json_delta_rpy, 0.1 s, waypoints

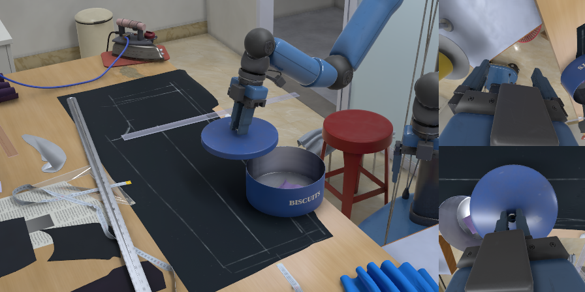R 557 -554 144, 24 -17 -96, -57 -82 0, 20. L 648 -103 127, 0 0 -100, 0 -100 0, 94. Camera 1902 -152 934, -81 -28 -52, -31 95 -3

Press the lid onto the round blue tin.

{"right": {"position": {"x": 19.3, "y": 37.7, "z": 0.0}, "rotation": {"roll": 0.2, "pitch": -0.1, "yaw": 0.5}, "grip": 0.00}, "left": {"position": {"x": -0.4, "y": -0.2, "z": 0.0}}}
